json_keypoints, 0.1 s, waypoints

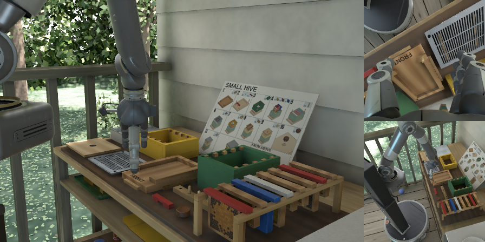R 457 -141 89, 9 6 -99, 91 41 11, 152, tips 0 -89 176, 30 87 178, 0 86 178, -30 87 178. Base. Camera -542 -611 445, 93 30 -23, 30 -95 0
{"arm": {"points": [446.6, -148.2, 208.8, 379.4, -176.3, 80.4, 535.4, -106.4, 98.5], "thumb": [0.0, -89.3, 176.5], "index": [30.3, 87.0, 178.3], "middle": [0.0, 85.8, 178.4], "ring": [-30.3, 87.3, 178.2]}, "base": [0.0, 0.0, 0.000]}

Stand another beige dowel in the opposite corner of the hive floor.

{"arm": {"points": [437.5, -165.8, 219.3, 382.9, -189.1, 92.4, 513.9, -130.2, 107.4], "thumb": [0.0, -76.0, 176.4], "index": [30.3, 70.8, 178.4], "middle": [0.0, 69.4, 178.3], "ring": [-30.3, 70.4, 178.2]}, "base": [0.2, 0.0, 0.000]}
